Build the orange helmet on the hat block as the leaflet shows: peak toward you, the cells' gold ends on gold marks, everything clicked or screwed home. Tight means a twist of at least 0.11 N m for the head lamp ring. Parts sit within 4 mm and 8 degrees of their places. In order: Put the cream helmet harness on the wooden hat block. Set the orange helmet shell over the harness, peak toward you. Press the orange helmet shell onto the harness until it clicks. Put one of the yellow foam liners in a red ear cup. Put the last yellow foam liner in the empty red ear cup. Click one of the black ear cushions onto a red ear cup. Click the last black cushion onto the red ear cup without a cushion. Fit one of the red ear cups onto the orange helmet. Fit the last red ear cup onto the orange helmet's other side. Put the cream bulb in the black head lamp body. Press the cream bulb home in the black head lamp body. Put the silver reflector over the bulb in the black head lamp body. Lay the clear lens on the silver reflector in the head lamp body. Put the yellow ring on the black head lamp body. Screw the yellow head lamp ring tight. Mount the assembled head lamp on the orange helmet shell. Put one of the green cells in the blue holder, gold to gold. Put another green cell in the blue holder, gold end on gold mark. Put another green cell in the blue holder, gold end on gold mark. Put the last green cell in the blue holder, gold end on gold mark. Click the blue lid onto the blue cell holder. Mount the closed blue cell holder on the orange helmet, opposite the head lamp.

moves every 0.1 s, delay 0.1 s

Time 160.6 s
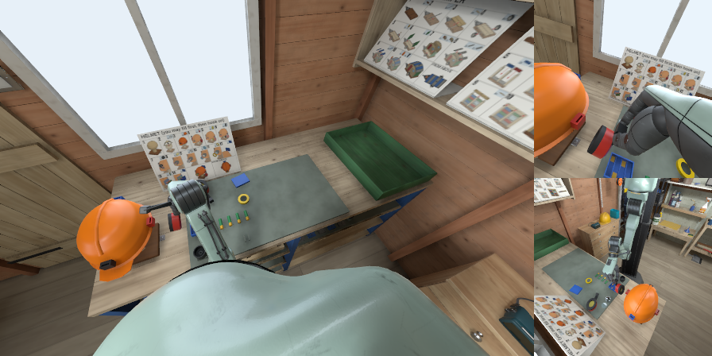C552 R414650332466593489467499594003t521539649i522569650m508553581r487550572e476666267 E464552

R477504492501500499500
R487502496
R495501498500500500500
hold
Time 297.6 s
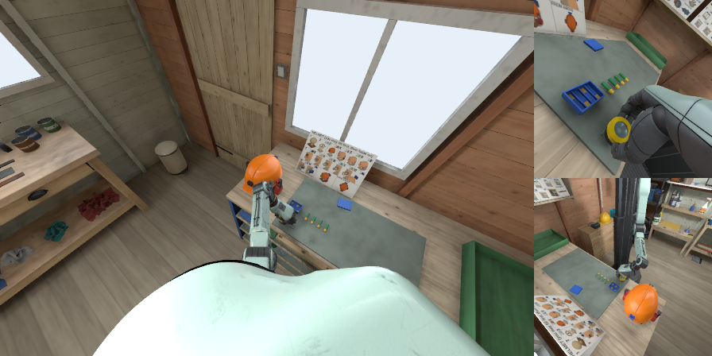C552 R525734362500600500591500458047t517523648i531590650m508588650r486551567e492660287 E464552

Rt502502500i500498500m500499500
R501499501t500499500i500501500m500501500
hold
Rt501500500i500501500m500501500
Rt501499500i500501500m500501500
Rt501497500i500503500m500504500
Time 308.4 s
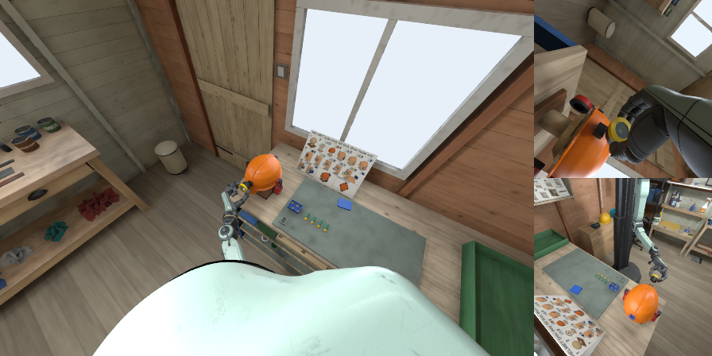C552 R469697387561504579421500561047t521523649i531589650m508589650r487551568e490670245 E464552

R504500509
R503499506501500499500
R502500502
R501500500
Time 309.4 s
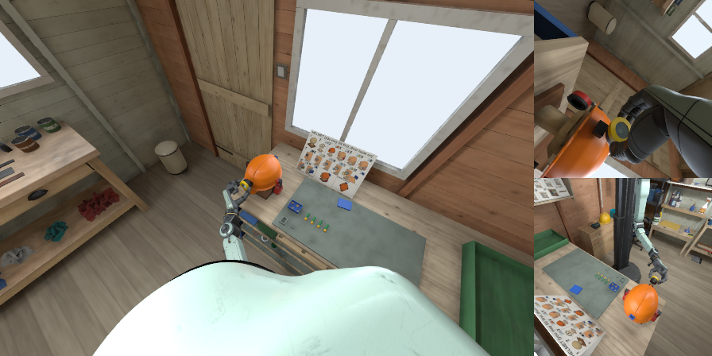C552 R470696390561500579421500561047t520523649i531589650m508589650r487552567e489670248 E464552

R503505504496501495500
R503505505496501494500
R503505505496500495500
R502504503497500497500
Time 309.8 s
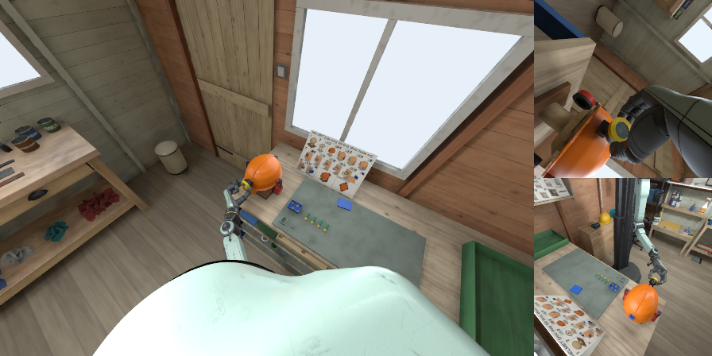C552 R471698391562499579421508561047t520523649i531589650m508589650r487552567e488670250 E464552

R500503501
R500503500
hold
R500502499
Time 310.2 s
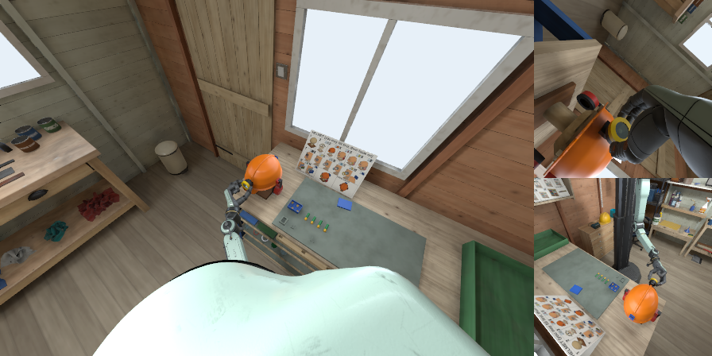C552 R472700392562500579422512561047t520523649i531589650m508589650r487552567e488670251 E464552

hold
R499500499
R499500499
R499500500
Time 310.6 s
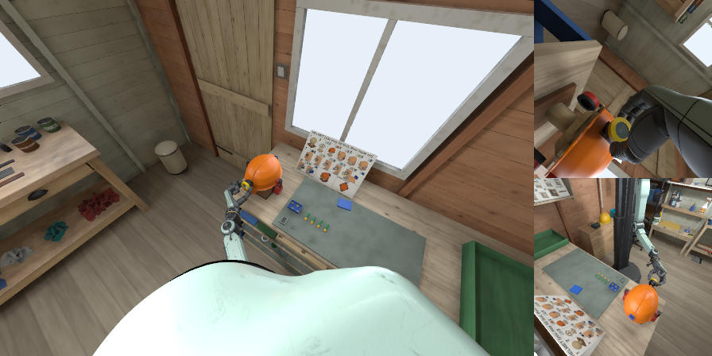C552 R472700392562500579422512561047t520523649i531589650m508589650r487552567e488670251 E464552

R498501501
R499501501502500503500
R500502501504500506500
R501502500505500506500
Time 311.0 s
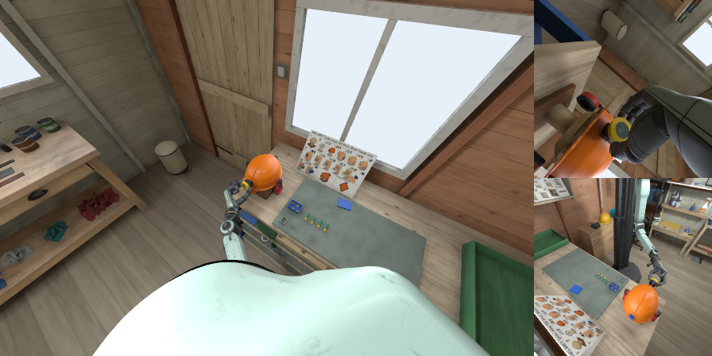C552 R471701392562500579422509561047t520523649i531589650m508589650r487552567e488670251 E464552

R501503499504500505500
R501502500503500503500
R500501500501500501500
hold
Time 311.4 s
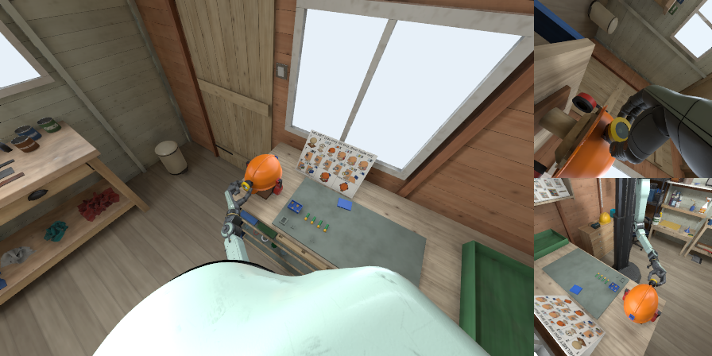C552 R471702392562500579421500562047t520523649i531589650m508589650r487552567e488670252 E464552

hold
hold
R500501500
R500503500
R500504500
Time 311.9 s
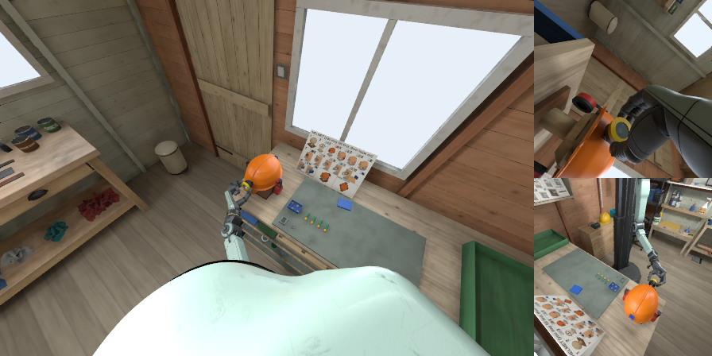C552 R471702392562500579421500562047t520523649i531589650m508589650r487552567e488670252 E464552

R500505500
R500505500
R500503500t501518497i499491499m500491498
R500502500t500506499i499497499m500497499
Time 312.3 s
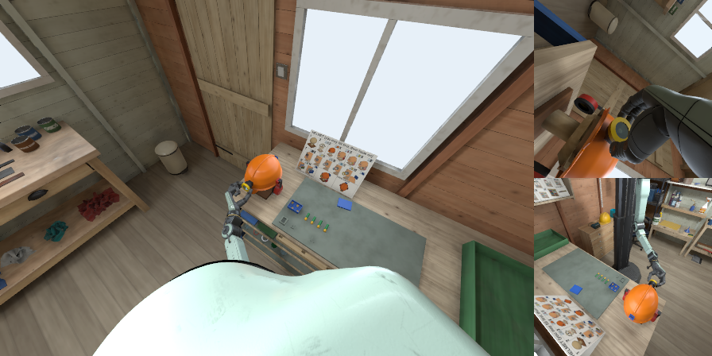C552 R471704392562500579421500562047t520523649i531589650m508589650r487552567e487669252 E464552

Rt500499500i500501500m500501500
hold
Ri500501500m500501500
Rt500499500i500501500
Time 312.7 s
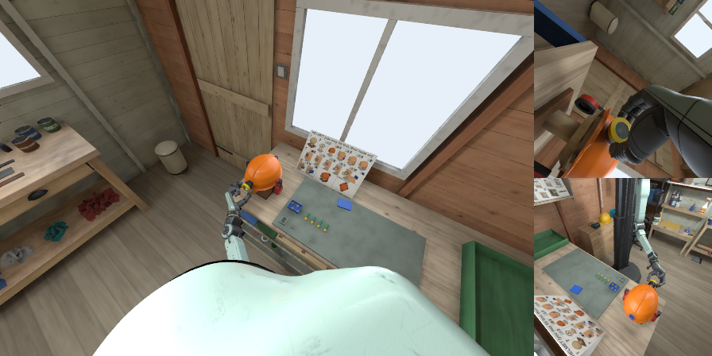C552 R471705392562500579421500562051t520521649i531591650m508591650r487552567e487669253 E464552

Rt500498500i500503500m500503500
Rt500494500i500506500m500507500r500499504
Rt499493500i500506500r500497507
Rt499496500r500497509
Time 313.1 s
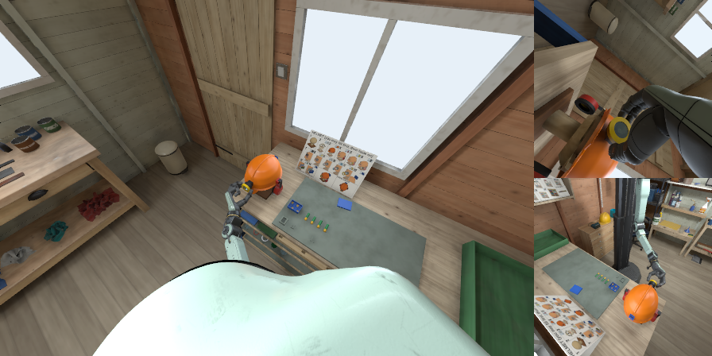C552 R471705392562500579421500562056t520519649i531594650m508594650r487552568e487669253 E464552

Rr500498508
hold
Rr500500503
hold
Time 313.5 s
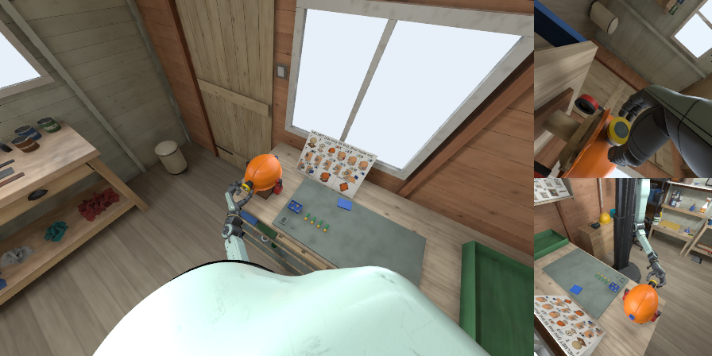C552 R471705392562500579421500562065t519514649i531598650m508598650r487548578e487669253 E464552

Rr500500501
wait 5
R499499497
R496498494
R493498491
R492497489
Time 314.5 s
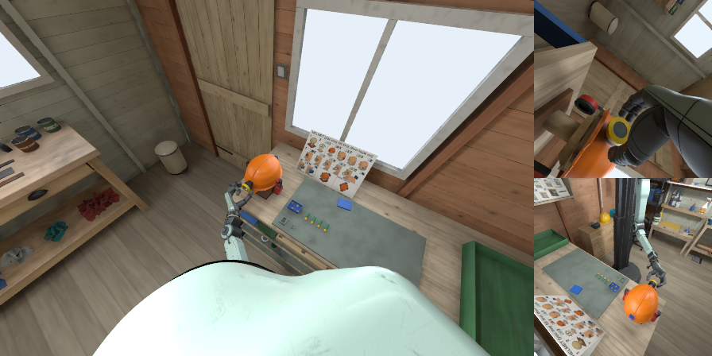C552 R470704391562500579421500562065t519515649i531598650m508598650r487548579e488670252 E464552

R494497490
R496498494
R498499498
hold
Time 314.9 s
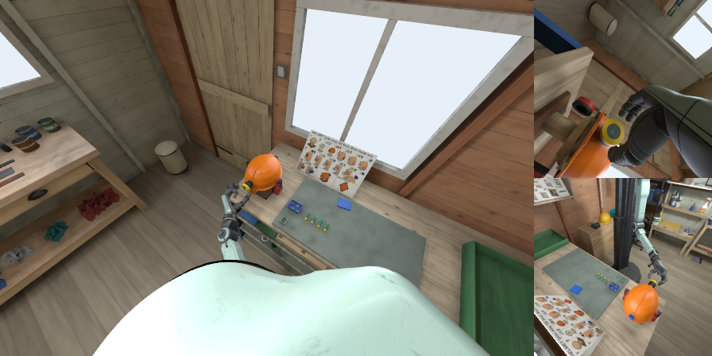C552 R468703387562500579421500562065t519515649i531598650m508598650r487548579e488670249 E464552

hold
Rt500499500i499501500m500499499
Rt500493501i497508501m499486495
Rt500484501i494517501m498465476
Rt500477499i492519500m499458453
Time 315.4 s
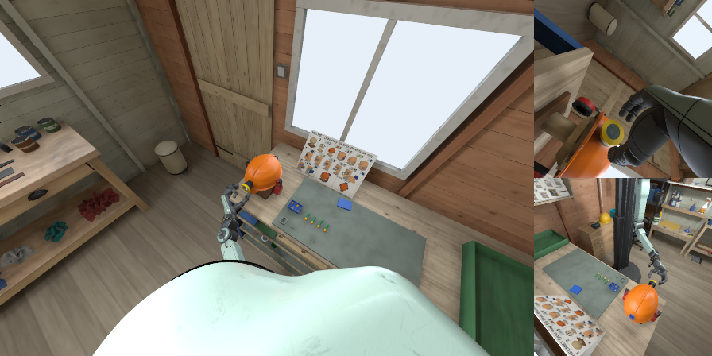C552 R467703387562500579421500562066t519513649i530600651m508594648r487548579e488670249 E464552

Rt501480498i493517498m501471449
Ri494511497m501489470
Rt500495499m501497489
Rm500500495
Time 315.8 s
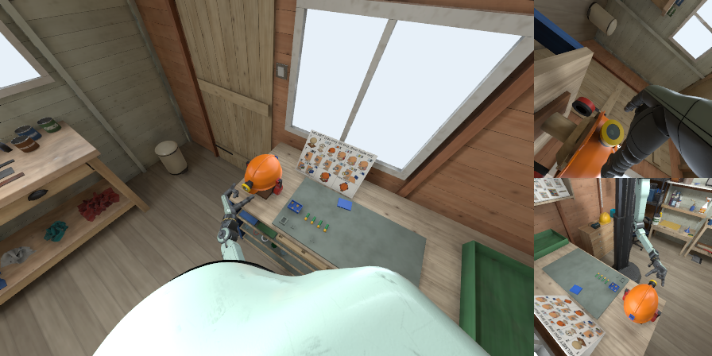C552 R467703387562500579421500562081t520488648i521623649m508552595r487548579e488670249 E464552

hold
R500499500t500503501i500497501
R500497500499501501500t500506501i500493502
R500492500498503501500t500510501i500490501
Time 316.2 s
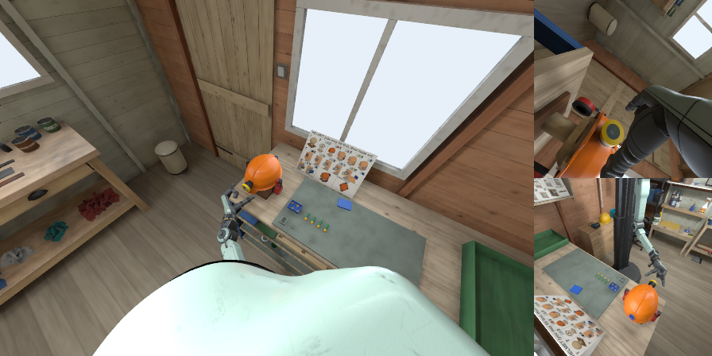C552 R467703387562500579421500562082t520487648i519625648m508552590r487548579e488670249 E464552

R500487500498504502500t500511500i500489500
R502482501497505502500t500511500i500490500
R504478501496507503500t500510500i500491500
R505475501495508504500t500510500i500490500
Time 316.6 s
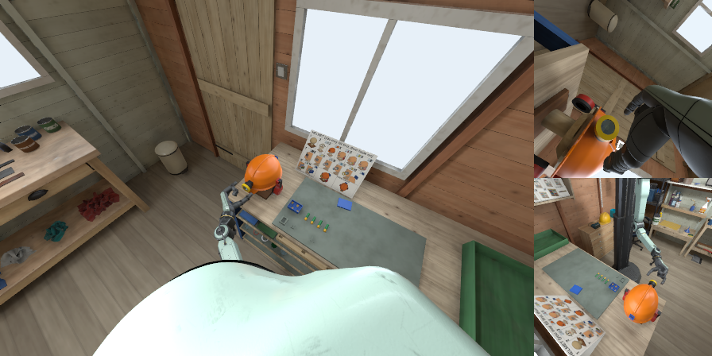C552 R468698387566504575425500566062t520501649i520611650m508552590r487548579e488670248 E464552

R509471502495510505500t500510496i500489493
R514467503494512506500t500511489i500489488
R523463503492514507500t501510484i502490483
R532462503491517509500t501507487i502492487
